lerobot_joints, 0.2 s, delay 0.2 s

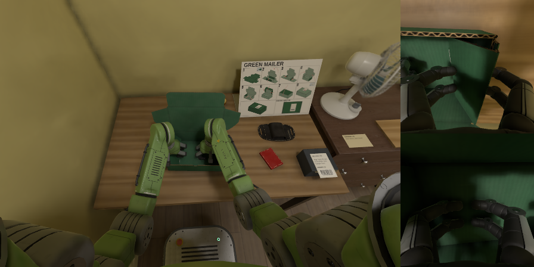R joints -15 5 19 72 148 114 72, 489 -63 -3, 2 9 -100, 6 99 10, 13, tips 18 -14 126, 18 15 128, -18 14 128, -18 -14 126. L joints -14 -10 33 79 142 111 63, 495 102 42, 20 -3 -98, 7 100 -1, 39, tips 18 30 130, 18 -25 128, -18 -26 130, -18 29 129. Torso joints 754. Base. Camera 98 -4 809, 55 -3 -84, -6 -100 0
{"right_j1.pos": -15.2, "right_j2.pos": 4.6, "right_j3.pos": 19.0, "right_j4.pos": 71.7, "right_j5.pos": 147.5, "right_j6.pos": 113.8, "right_j7.pos": 71.8, "right_grip.pos": 10, "right_thumb_x.pos": 18.5, "right_thumb_y.pos": -14.2, "right_thumb_z.pos": 125.5, "right_index_x.pos": 18.4, "right_index_y.pos": 14.7, "right_index_z.pos": 128.1, "right_middle_x.pos": -18.4, "right_middle_y.pos": 14.4, "right_middle_z.pos": 128.5, "right_ring_x.pos": -18.4, "right_ring_y.pos": -13.8, "right_ring_z.pos": 125.9, "left_j1.pos": -13.6, "left_j2.pos": -9.6, "left_j3.pos": 33.0, "left_j4.pos": 79.4, "left_j5.pos": 142.5, "left_j6.pos": 111.5, "left_j7.pos": 63.2, "left_grip.pos": 31, "left_thumb_x.pos": 18.3, "left_thumb_y.pos": 29.8, "left_thumb_z.pos": 130.2, "left_index_x.pos": 18.4, "left_index_y.pos": -25.2, "left_index_z.pos": 128.5, "left_middle_x.pos": -18.4, "left_middle_y.pos": -26.4, "left_middle_z.pos": 129.8, "left_ring_x.pos": -18.4, "left_ring_y.pos": 28.8, "left_ring_z.pos": 129.3, "t1.pos": 754.4, "forward.pos": 0.0, "left.pos": 0.0, "turn_left.pos": 0.0}

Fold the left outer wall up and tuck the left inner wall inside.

{"right_j1.pos": -15.0, "right_j2.pos": 5.1, "right_j3.pos": 17.5, "right_j4.pos": 70.6, "right_j5.pos": 149.6, "right_j6.pos": 111.2, "right_j7.pos": 72.6, "right_grip.pos": 15, "right_thumb_x.pos": 18.5, "right_thumb_y.pos": -17.1, "right_thumb_z.pos": 130.4, "right_index_x.pos": 18.4, "right_index_y.pos": 17.2, "right_index_z.pos": 129.9, "right_middle_x.pos": -18.4, "right_middle_y.pos": 16.8, "right_middle_z.pos": 130.2, "right_ring_x.pos": -18.4, "right_ring_y.pos": -16.9, "right_ring_z.pos": 129.9, "left_j1.pos": -17.9, "left_j2.pos": -19.0, "left_j3.pos": 27.0, "left_j4.pos": 91.6, "left_j5.pos": 145.9, "left_j6.pos": 86.2, "left_j7.pos": 80.1, "left_grip.pos": 34, "left_thumb_x.pos": 18.3, "left_thumb_y.pos": 30.7, "left_thumb_z.pos": 130.2, "left_index_x.pos": 18.4, "left_index_y.pos": -28.3, "left_index_z.pos": 130.6, "left_middle_x.pos": -18.4, "left_middle_y.pos": -29.4, "left_middle_z.pos": 130.8, "left_ring_x.pos": -18.4, "left_ring_y.pos": 28.0, "left_ring_z.pos": 129.5, "t1.pos": 753.2, "forward.pos": -0.2, "left.pos": -0.1, "turn_left.pos": 0.0}
